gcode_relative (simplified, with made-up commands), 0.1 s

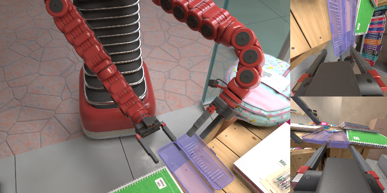R 748 139 -4, 92 39 0, 39 -92 0, 80. L 720 241 38, 28 -65 -70, 28 -65 71, 80. Camera 1188 -3 766, -66 10 -74, 15 99 0

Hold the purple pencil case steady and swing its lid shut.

T1 G91 G1 X0.0 Y0.0 Z0.0 A0.0 B0.0 C0.0 S77.0
T2 G91 G1 X1.5 Y-3.5 Z-1.0
